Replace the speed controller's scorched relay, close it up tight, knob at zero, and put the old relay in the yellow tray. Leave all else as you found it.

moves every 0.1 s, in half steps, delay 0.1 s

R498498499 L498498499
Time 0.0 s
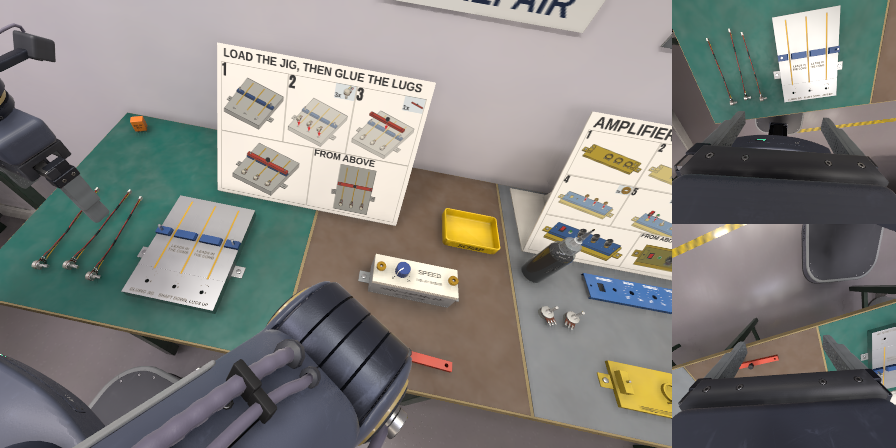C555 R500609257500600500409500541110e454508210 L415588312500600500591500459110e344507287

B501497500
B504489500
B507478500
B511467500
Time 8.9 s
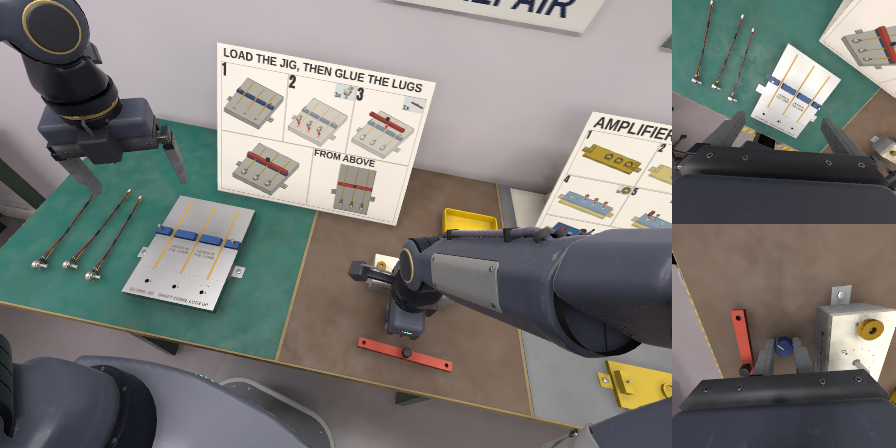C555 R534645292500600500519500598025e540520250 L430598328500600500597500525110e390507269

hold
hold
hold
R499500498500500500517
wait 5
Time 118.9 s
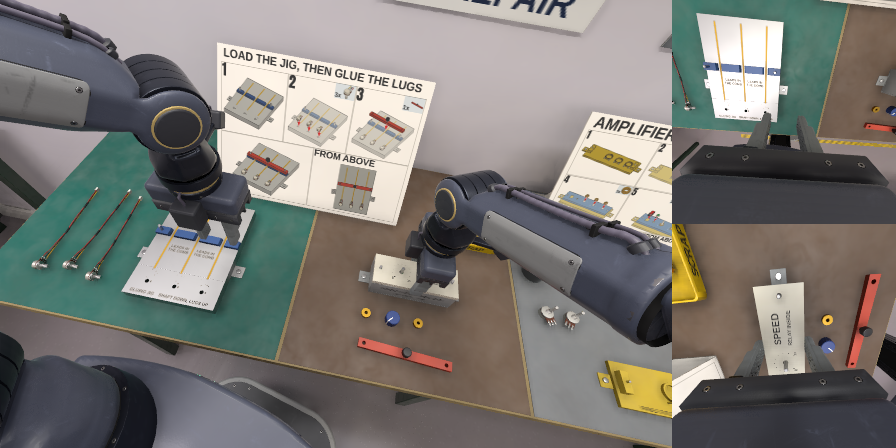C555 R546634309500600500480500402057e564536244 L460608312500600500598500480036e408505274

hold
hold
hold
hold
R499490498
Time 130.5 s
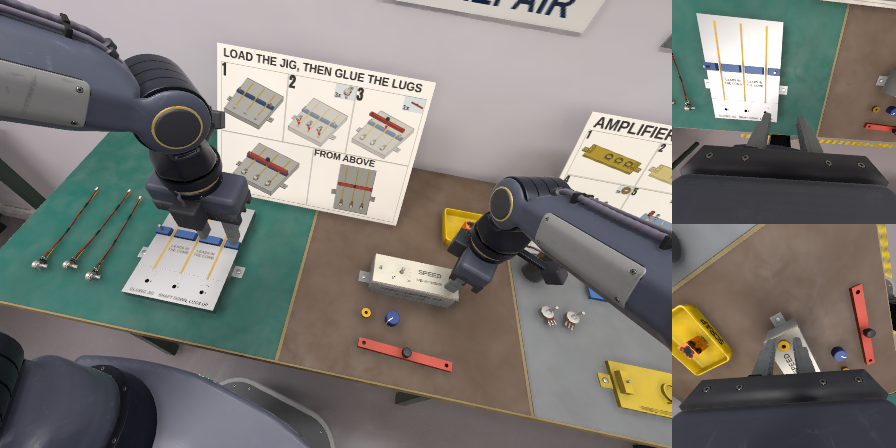C555 R562631306500600500461500408025e567535237 L460608312500600500598500480036e408505274

R500498500500386500500
R498500499500388500500
R498498499500388500500
R498498499500388500500e520526490
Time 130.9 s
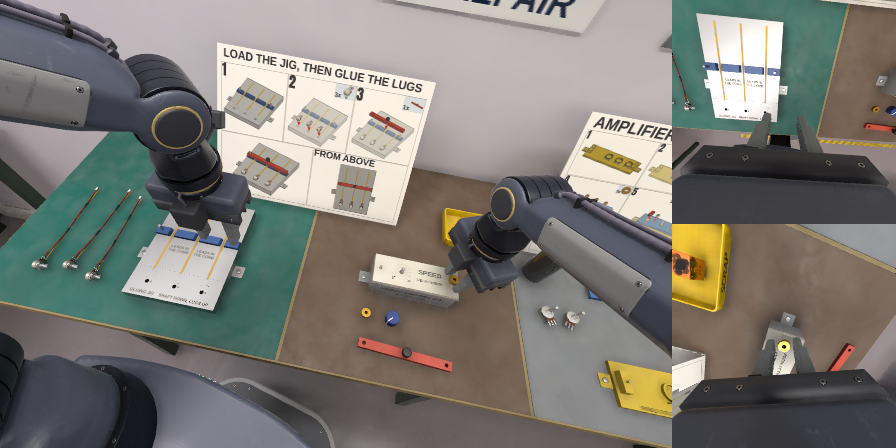C555 R562631306500600500531500405025e570539236 L460608312500600500598500480036e408505274

R499498498502396499500
R498500499500434500500
R498498499500476500500
hold
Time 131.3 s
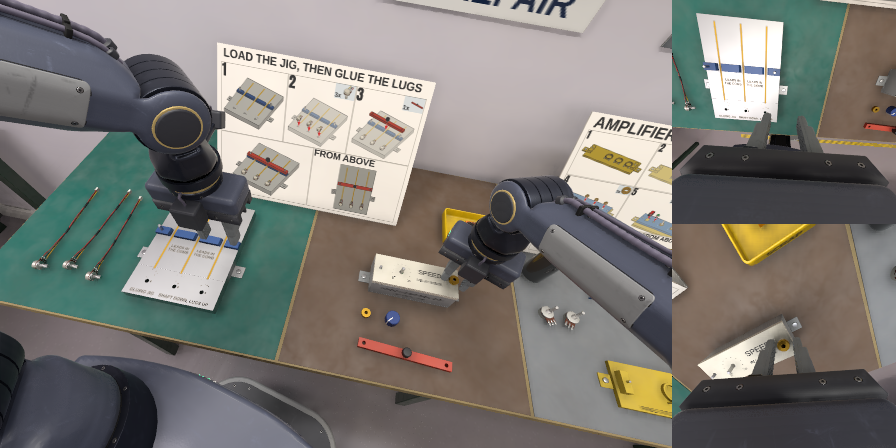C555 R562631306500600500585500448025e574543234 L460608311500600500598500480036e408505274

R499498498500500500475
hold
hold
hold
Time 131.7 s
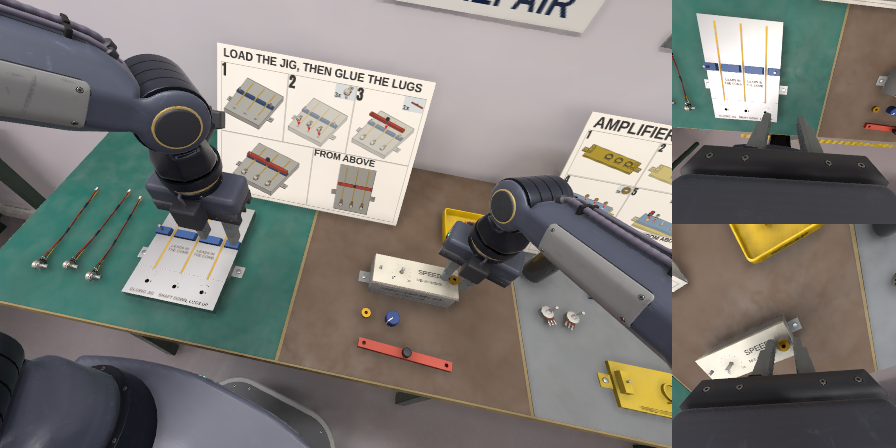C555 R562631306500600500586500448017e574543234 L460608312500600500598500480036e408505274

hold
hold
R499498498500508500500
R499498498500546500500
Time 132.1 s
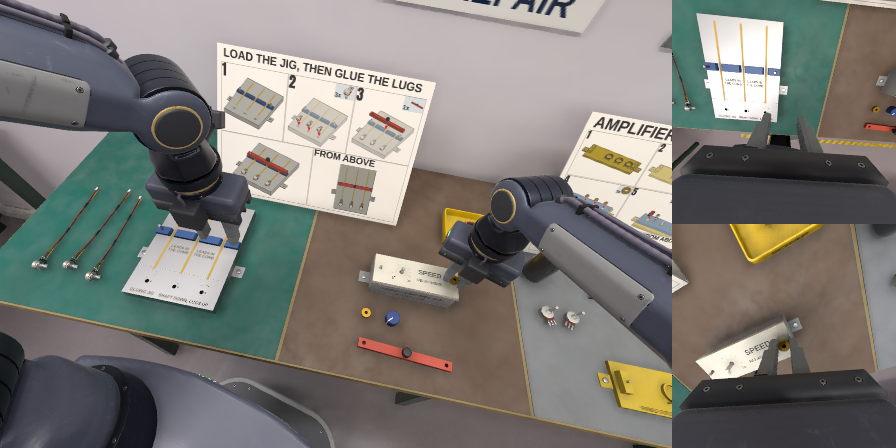C555 R562631306500600500585500447016e574543234 L460608312500600500598500480036e408505274

R499498498499588498500
R498498499499610498500
R499498498500612500500e486482508
R499498498499612498500
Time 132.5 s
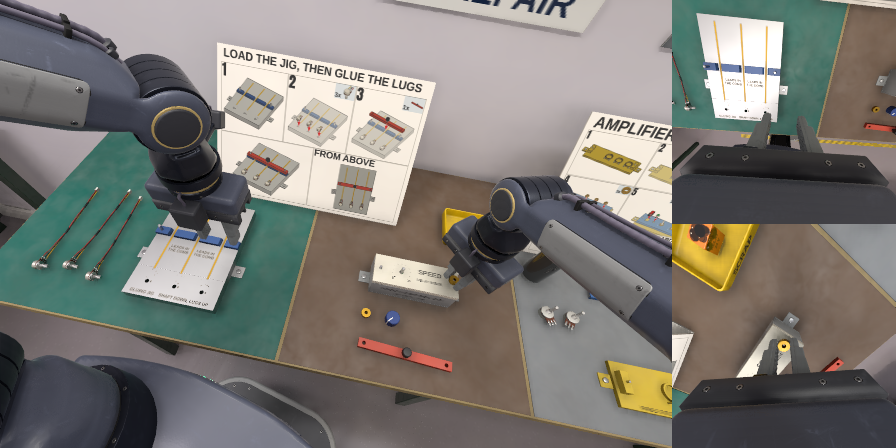C555 R562631306500600500529500404016e570538235 L460608312500600500598500480036e408505274

R499498498499612498500
R499498498499612498500
R499498498500610500500
R499498498500610500500e484486509
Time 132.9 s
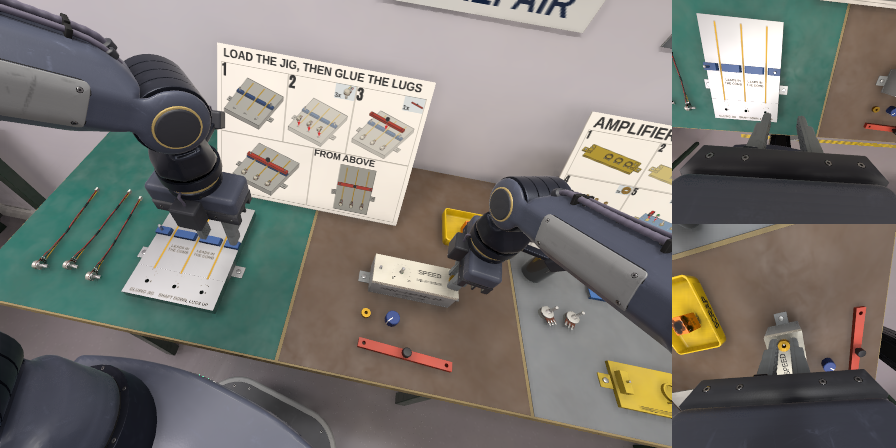C555 R562631306500600500450500413016e566534237 L460608312500600500598500480036e408505274

R499500498500612500500
R499500498500612500500
R499500498499612498500
R499500498499612498500
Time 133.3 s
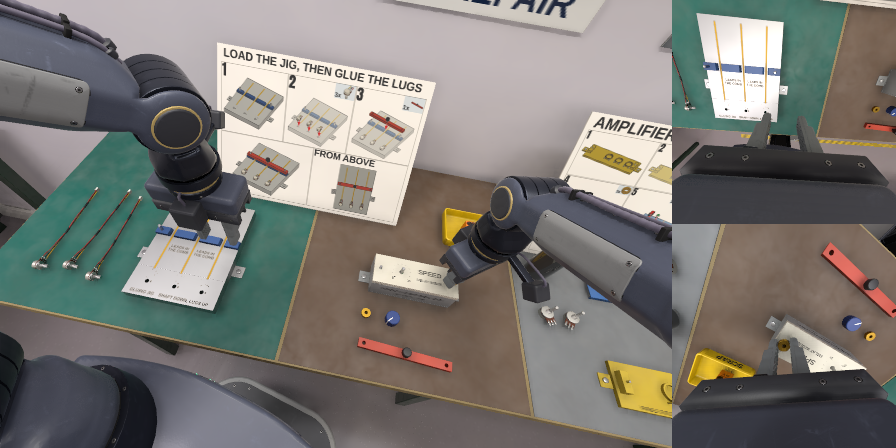C555 R562631306500600500403500477016e561530239 L460608312500600500598500480036e408505274

R499500498500612500500
R498500499500610500500e484490510
R498500499500612500500
R498500499500610500500
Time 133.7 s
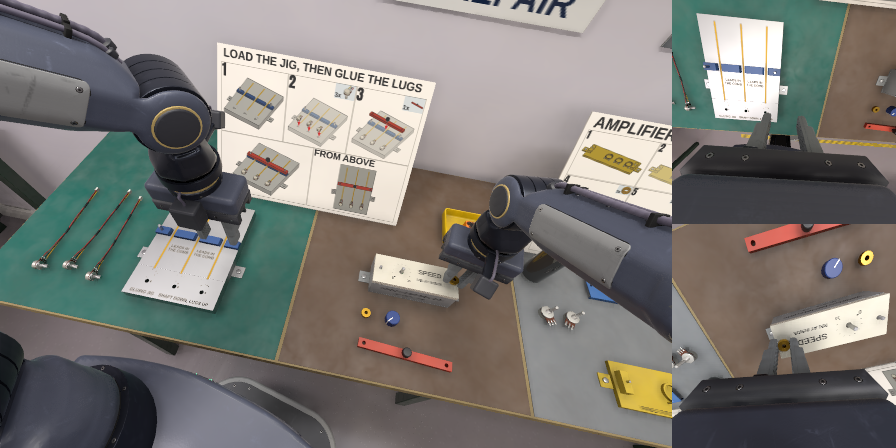C555 R562631306500600500417500556016e557527242 L460608312500600500598500480036e408505274

R498500499500610500500
R498500499500610500500
R498500499500612500500
R498500499500612500500
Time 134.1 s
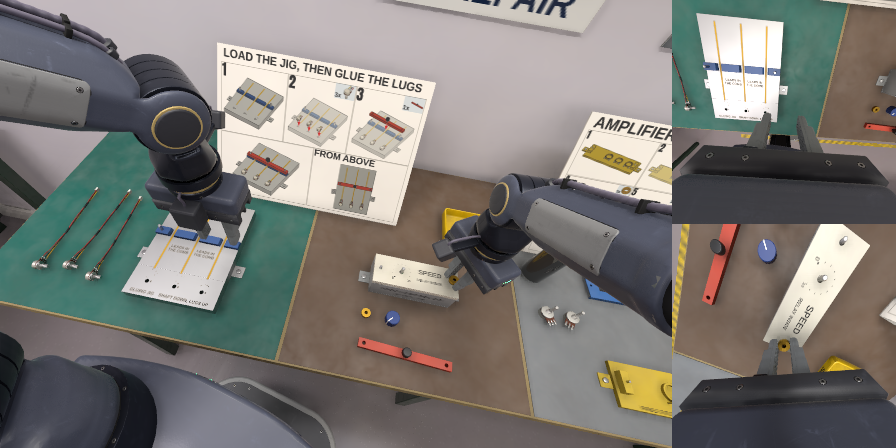C555 R562631306500600500484500599016e552524245 L460608312500600500598500480036e408505274

R498500499500612500500e480492511
R498500499500612500500
R498500499502610499500
R498500499502610499500
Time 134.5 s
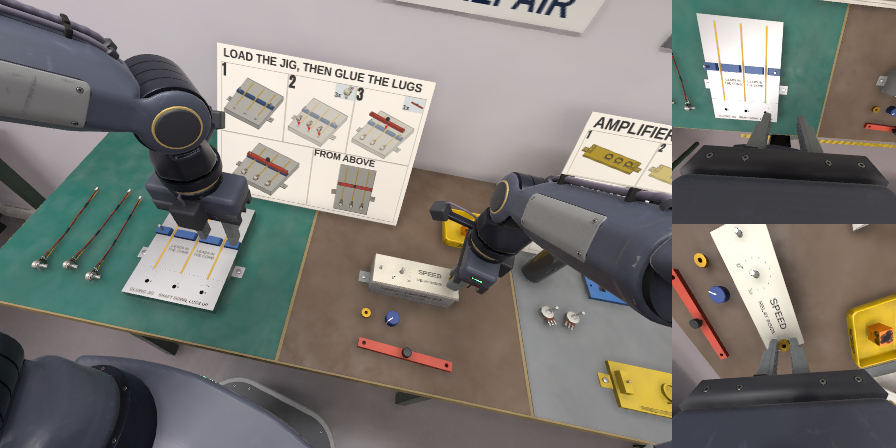C555 R562631306500600500561500579016e547522247 L460608312500600500598500480036e408505274

R498500499500604500510
R498500499500566500509
hold
hold
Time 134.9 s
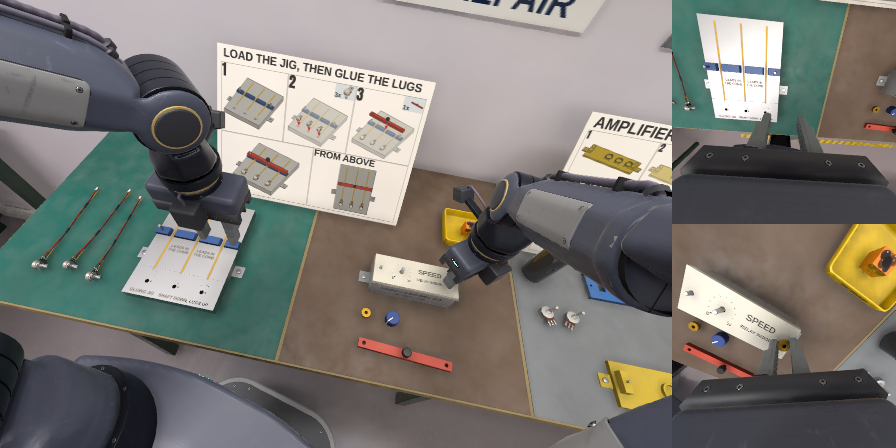C555 R562631306500600500592500540019e543521249 L460608312500600500598500480036e408505274

R498498499500500500500
hold
R500498500
hold
hold
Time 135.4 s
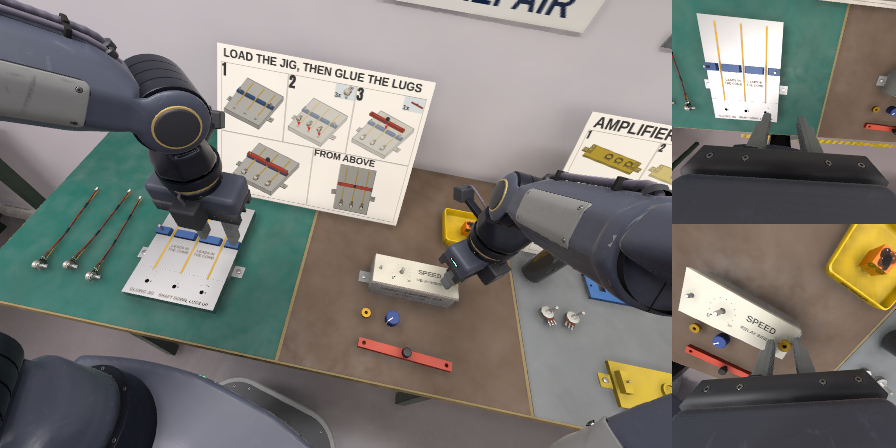C555 R562631306500600500592500540025e543521250 L460608312500600500598500480036e408505274

R499498498
hold
R499498498500492500500
R499498498500454500500
R499498498500414500500e527508486
R498498499500392500500
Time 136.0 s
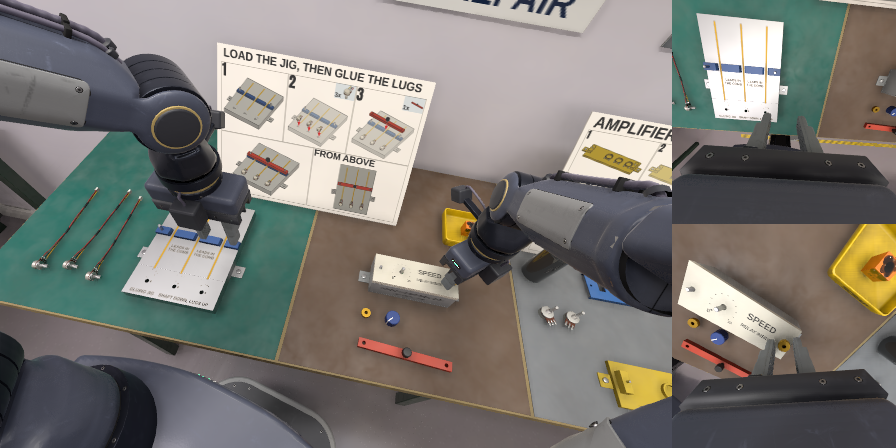C555 R562631306500600500580500560025e546522248 L460608312500600500598500480036e408505274

R499500498500390500500
R498500499500390500500
R498498499500388500500
R499498498500388500500
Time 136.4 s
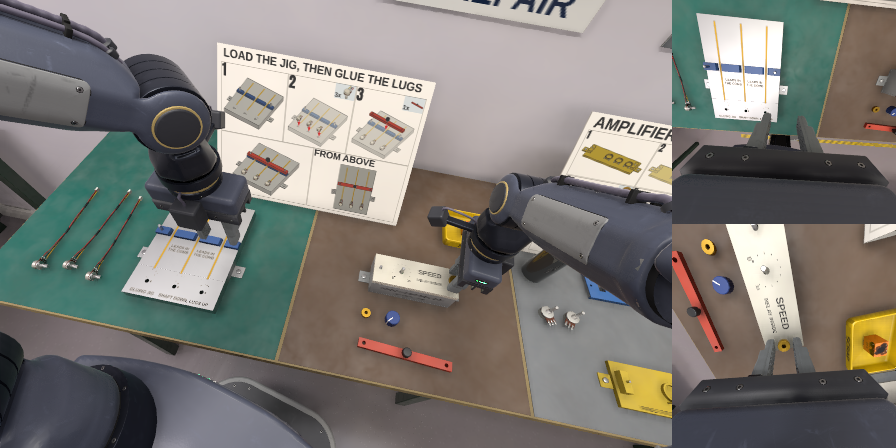C555 R562631306500600500512500599025e551524245 L460608312500600500598500480036e408505274

R499498498500390500500e527516486
R498498499500388500500
R498498499500388500500
R499500498500392500500
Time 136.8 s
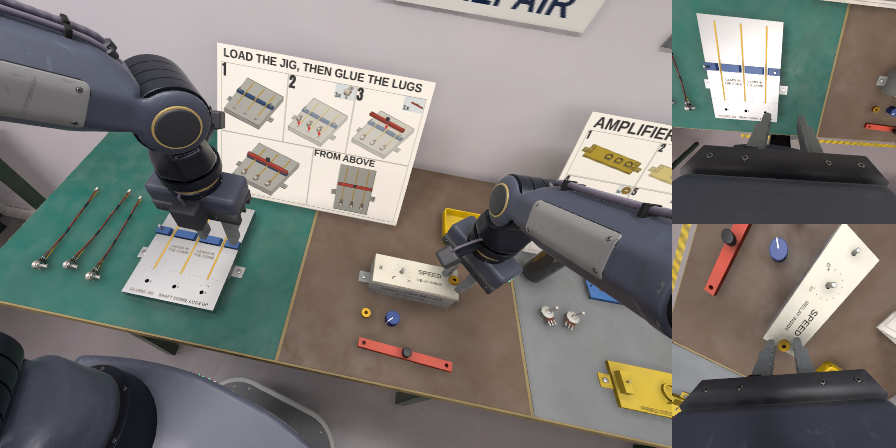C555 R562631306500600500435500576025e556527242 L460608312500600500598500480036e408505274

R499500498500390500500
R498498501500390500500
R498498499500390500500e526520489
R499498498500390500500
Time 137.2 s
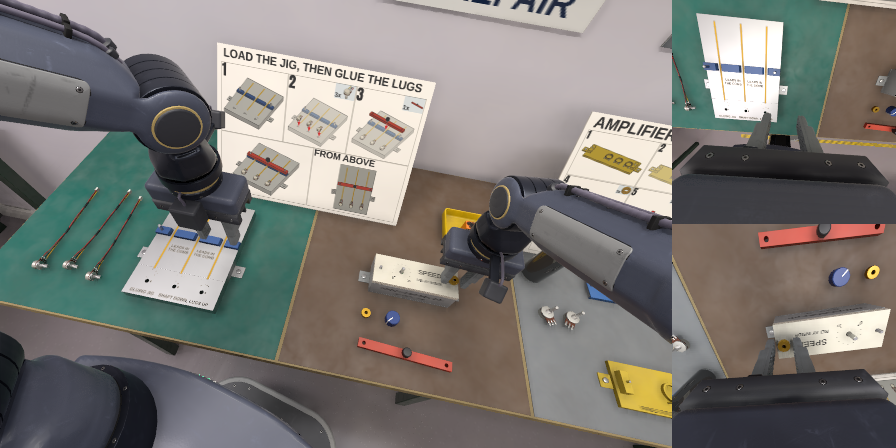C555 R562631306500600500400500505025e561530240 L460608312500600500598500480036e408505274

R499500498500390500500
R498498501500388500500
R498498499500390500500
R499498498500390500500
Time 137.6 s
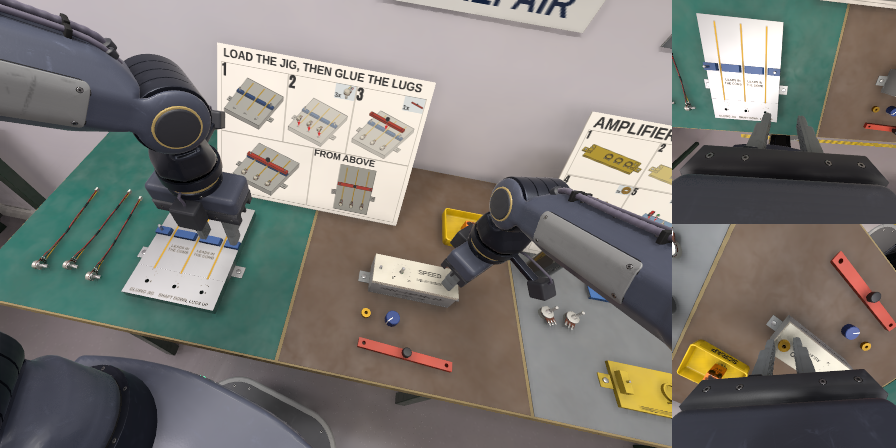C555 R562631306500600500421500438025e564532238 L460608312500600500598500480036e408505274

R498500499500390500500e525524491
R498498499499388498500
R499500498500388500500
R499498498500388500500
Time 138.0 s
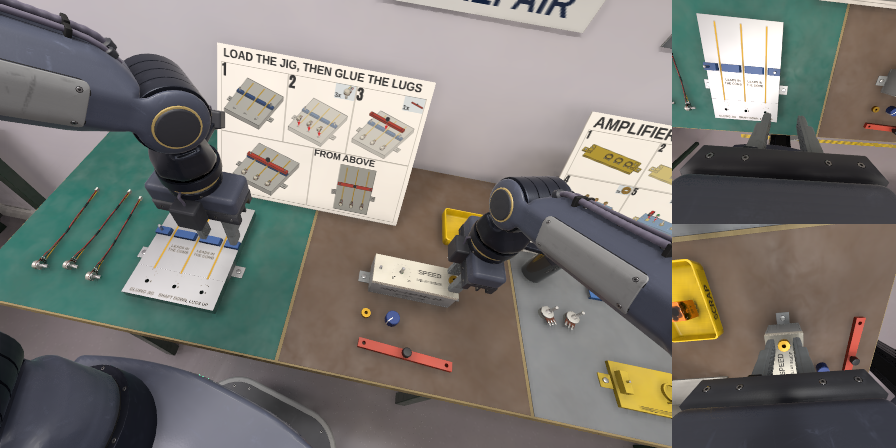C555 R562631306500600500500500400025e569538236 L460608312500600500598500480036e408505274

R499498498500386500500
R498498499500388500500e521526492
R498500499500398500500
R498500499500436500500
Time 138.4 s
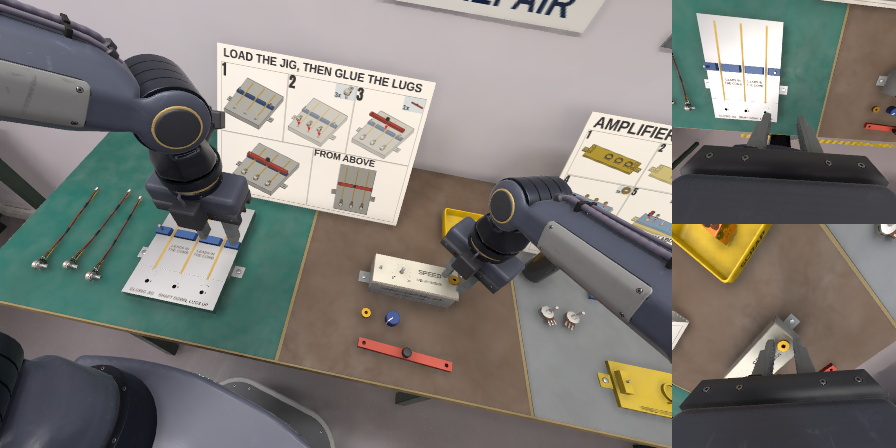C555 R562631306500600500573500432025e573542234 L460608312500600500598500480036e408505274

R498498501500474500500
hold
R498498499500500500475
hold
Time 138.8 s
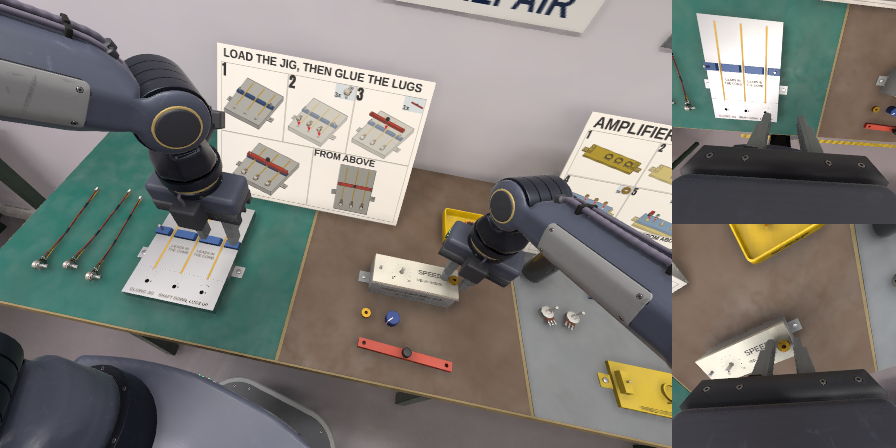C555 R562631306500600500586500448025e574543234 L460608312500600500598500480036e408505274

hold
hold
hold
hold
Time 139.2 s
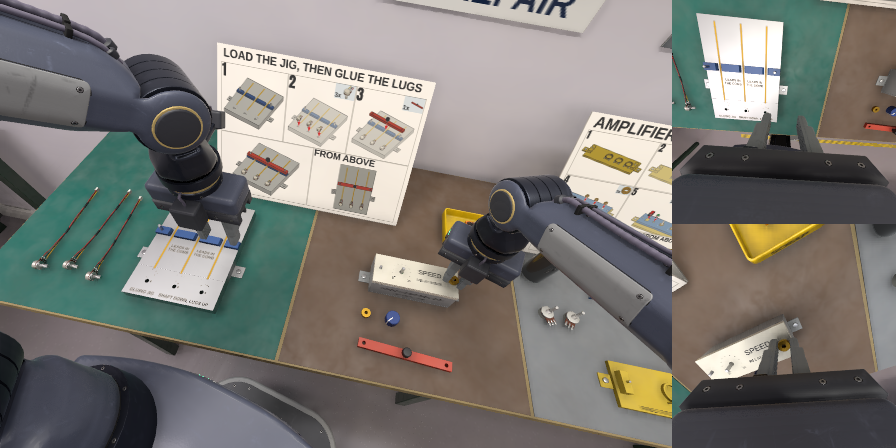C555 R562631306500600499586500448016e574543234 L460608312500600500598500480036e408505274

R499498498502508499500
R499498498502546499500
R499498498500588500500
R499498498500608500500e486484508
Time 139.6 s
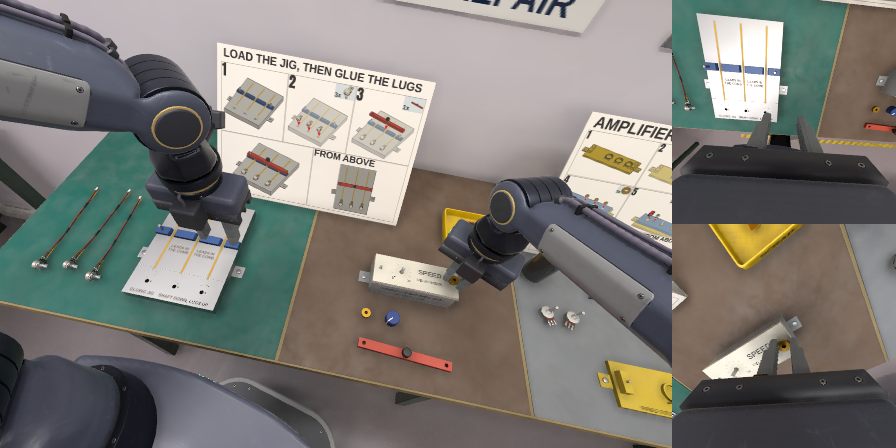C555 R562631306500600500564500423016e572541235 L460608312500600500598500480036e408505274

R499498498500610500500
R499498498500610500500
R499498498500612500500
R499498498500612500500
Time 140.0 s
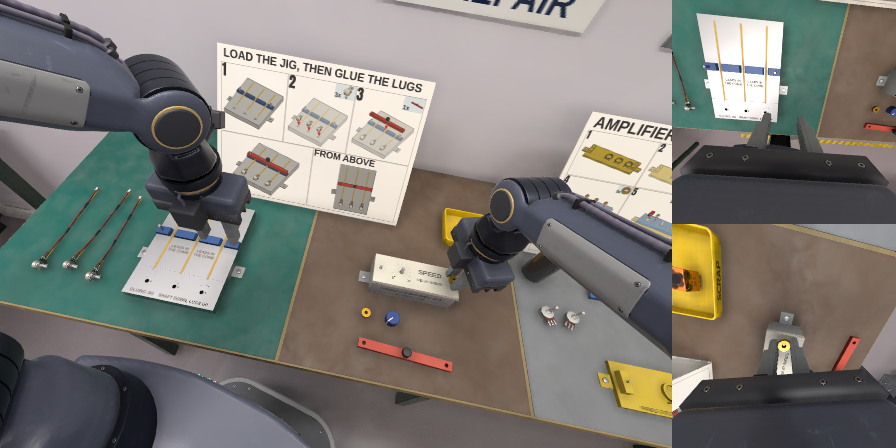C555 R562631306500600500488500401016e568536236 L460608312500600500598500480036e408505274

R499498498499610498500e482484511
R499498498499612498500
R499498498500612500500
R499498498500612500500
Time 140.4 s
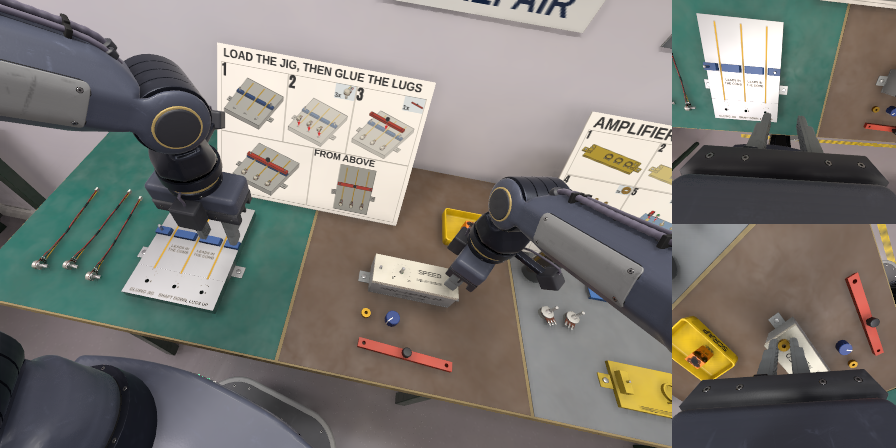C555 R562631306500600500420500440016e564533238 L460608312500600500598500480036e408505274

R499498498500612500500
R499498498500612500500
R499498498500610500500e482488511
R499498498500612500500
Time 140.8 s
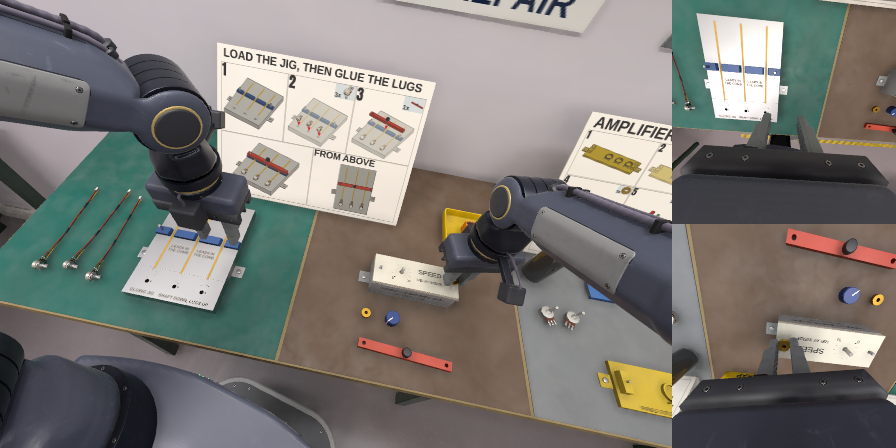C555 R562631306500600500402500518016e559529241 L460608312500600500598500480036e408505274

R498498499500612500500
R498498499500612500500
R498498499500610500500
R498500499500610500500e482490511
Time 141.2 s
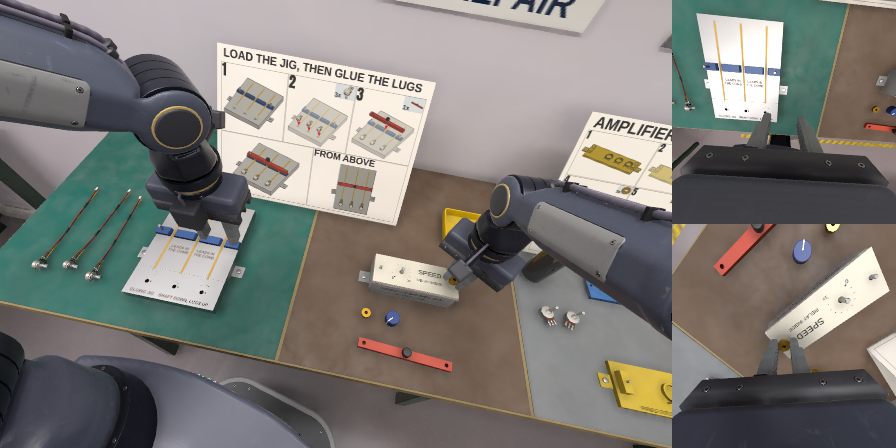C555 R562631306500600500445500584016e554526243 L460608312500600500598500480036e408505274

R498500499500614500500
R498498499500612500500
R498498499500610500500
R498500499500610500500
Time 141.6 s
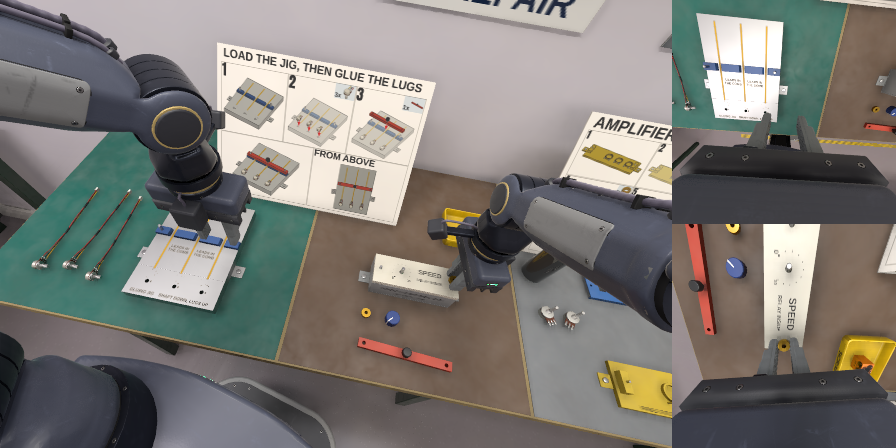C555 R562631306500600500525500597016e550523246 L460608312500600500598500480036e408505274

R498500499500612500500
R498500499500612500500e477494514
R498500499499604498510
R498498499500568500509
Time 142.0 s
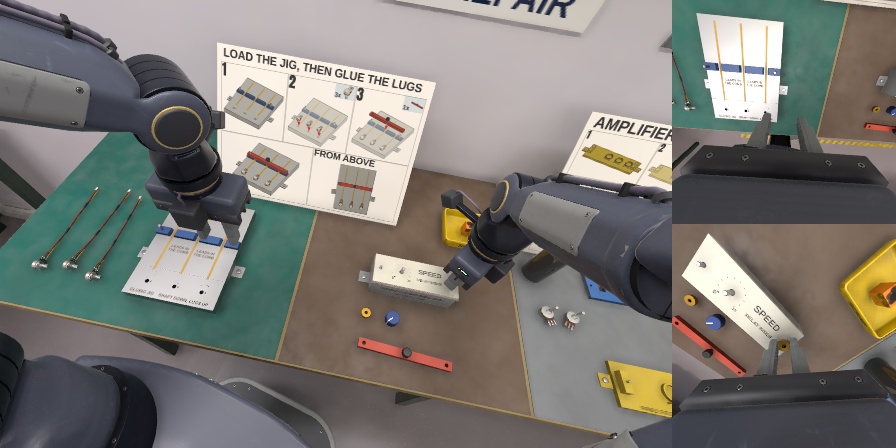C555 R562631306500600500587500549016e544522249 L460608312500600500598500480036e408505274

hold
hold
hold
hold
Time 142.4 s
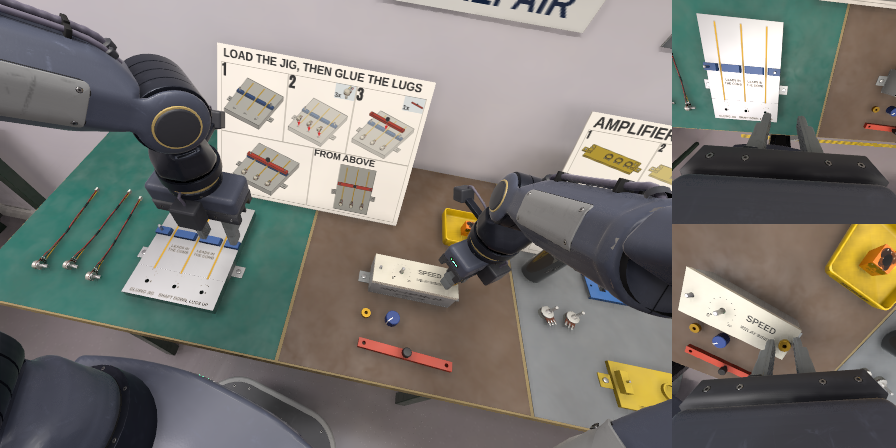C555 R562631306500600500591500540025e543521249 L460608312500600500598500480036e407505274

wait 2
R499500498499454498500
R499500498499410498500
R499498498500390500500
R499498498501390502500e533512483
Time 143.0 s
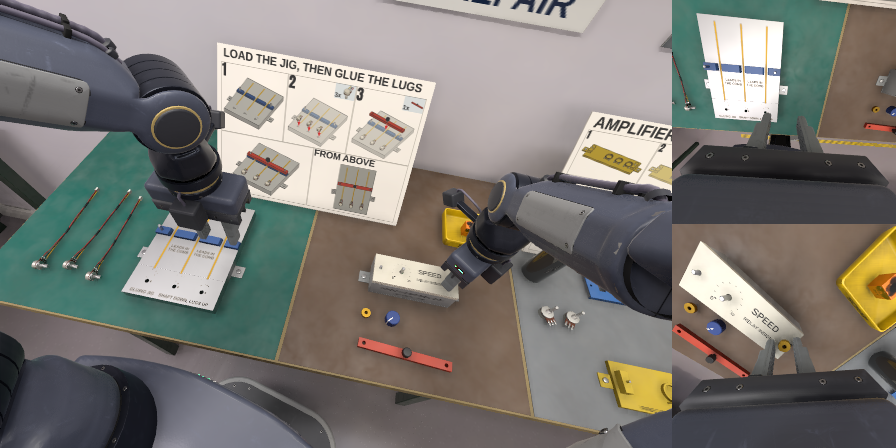C555 R562631306501600500567500574025e547522247 L460608312500600500598500480036e407505274

R499498498500388500500
R499498498500386500500
R498498499500388500500
R498500499500392500500
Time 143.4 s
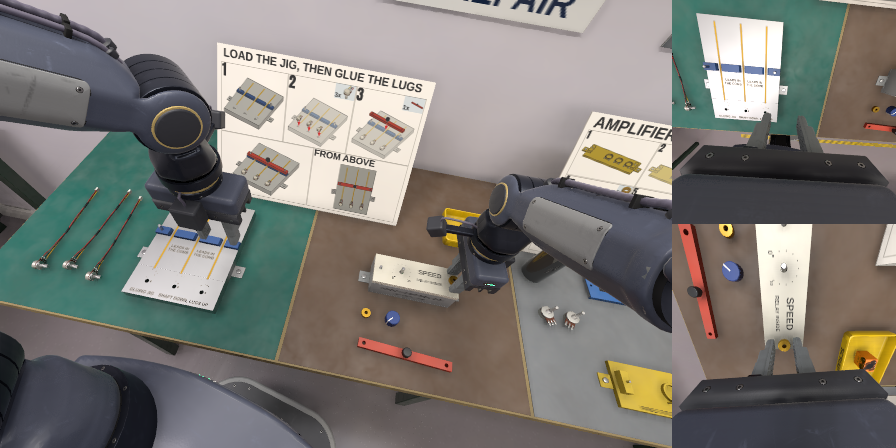C555 R562631306500600500491500600025e552525244 L460608312500600500598500480036e408505274

R498500499500388500500e528516488
R500498500500390500500
R500498500500390500500
R498498499500390500500
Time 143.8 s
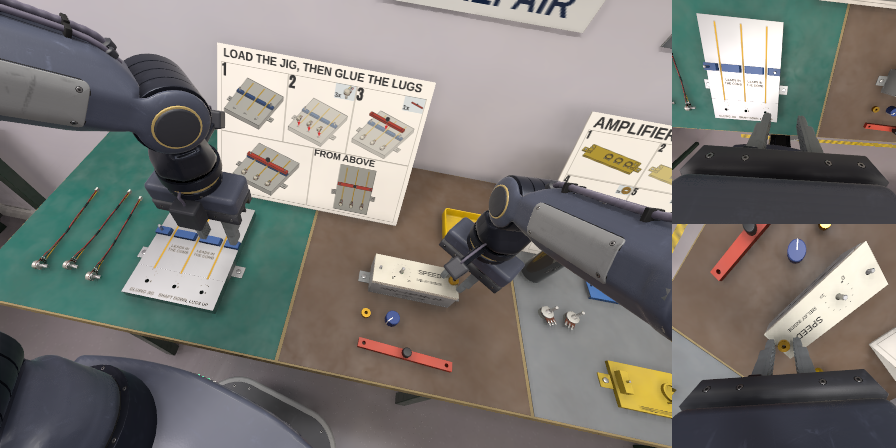C555 R562631306500600500422500562025e557527242 L460608312500600500598500480036e408505274

R498500499500388500500
R499500498500390500500e524520489
R499498498500390500500
R499498498499388498500
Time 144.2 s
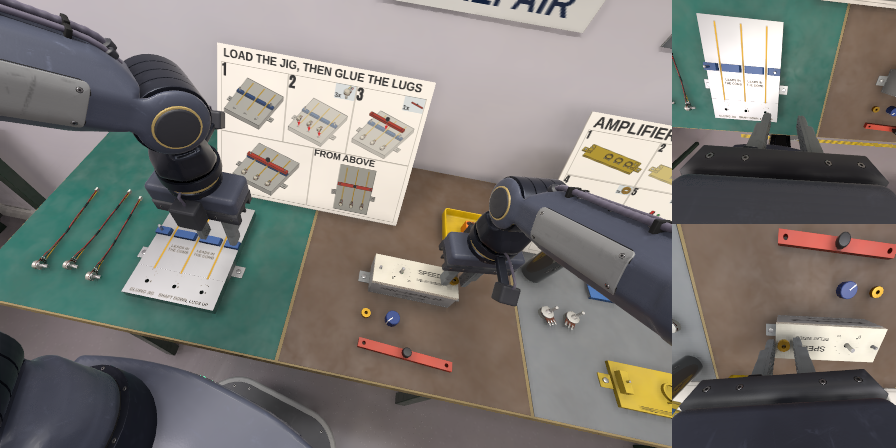C555 R562631306500600500401500485025e562531239 L460608312500600500598500480036e407505274

R498498499499388498500
R498500499500388500500e525522491
R499498498500390500500
R499498498500390500500
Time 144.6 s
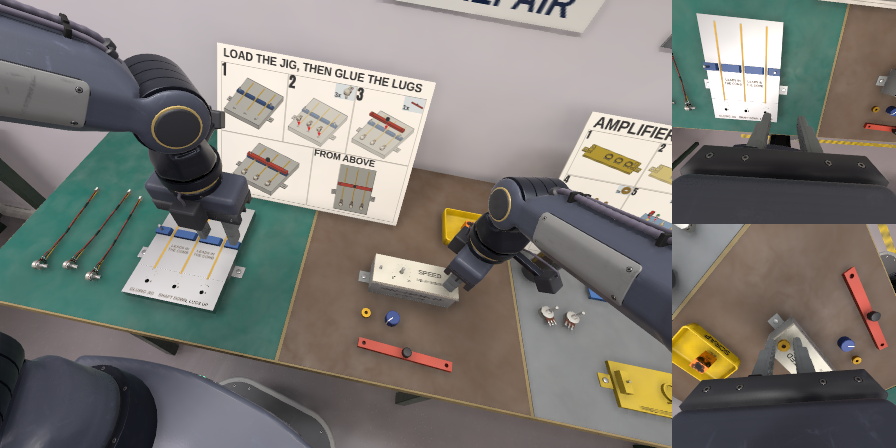C555 R562631306500600500444500417025e567535237 L460608312500600500598500480036e408505274

R498498499500390500500
R498500499500388500500e523526492
R499498498500390500500
R498498499500388500500
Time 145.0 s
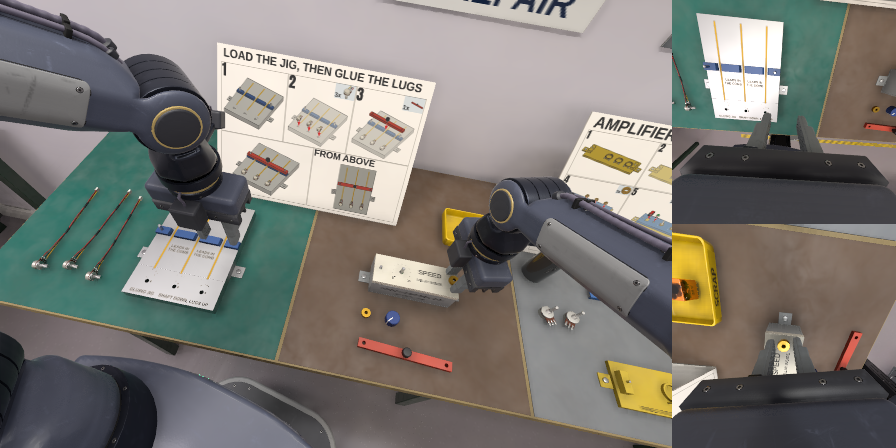C555 R562631306500600500521500402025e571539235 L460608312500600500598500480036e408505274

R498498501500388500500
R498500501500396500500
R499500498500434500500
hold
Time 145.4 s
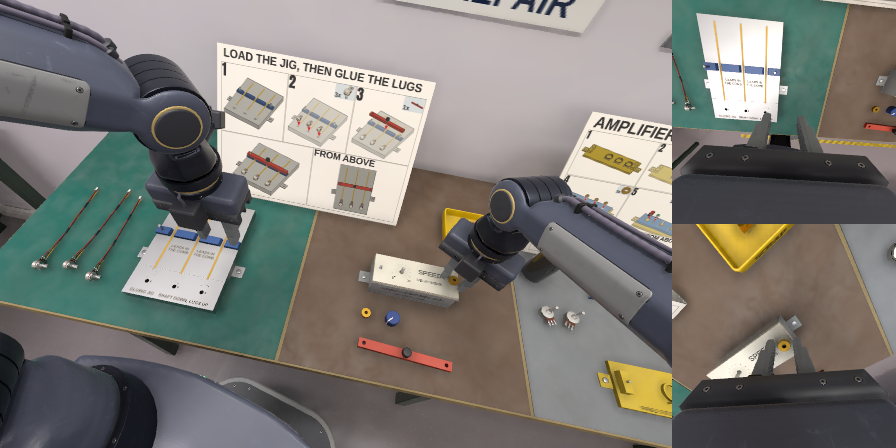C555 R562631306500600500583500444025e574543234 L460608312500600500598500480036e408505274

hold
R498498499500500500475
hold
hold
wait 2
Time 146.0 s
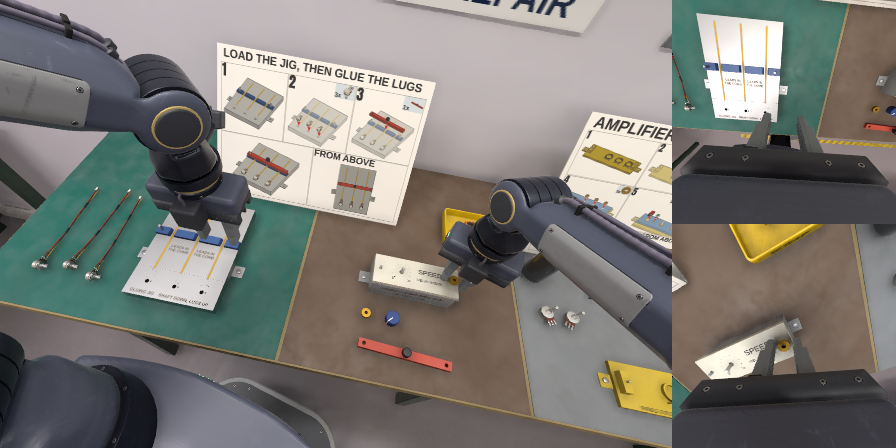C555 R562631306500600500586500448020e574543234 L460608312500600500598500480036e408505274

hold
R499498498500508500500e504504499
R499498498500546500500e497496503
R499498498499586498500
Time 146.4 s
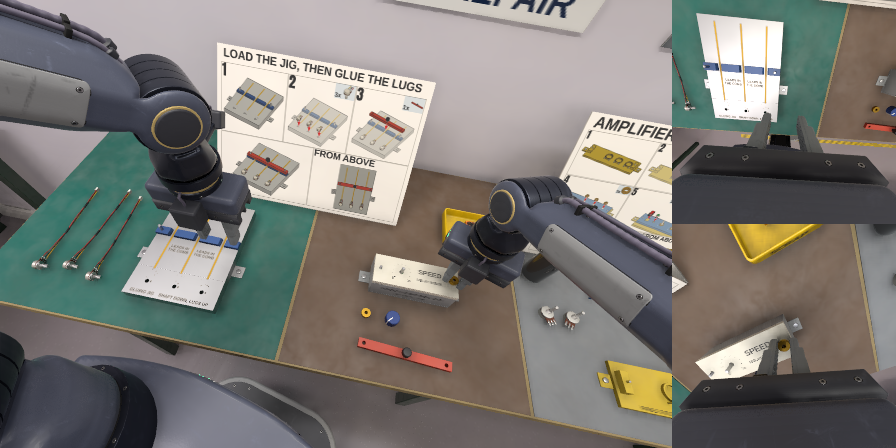C555 R562631306500600500582500443017e573543234 L460608312500600500598500480036e408505274

R499498498499606498500
R499498498499612498500e484480509
R499498498499614498500
R499498498500612500500
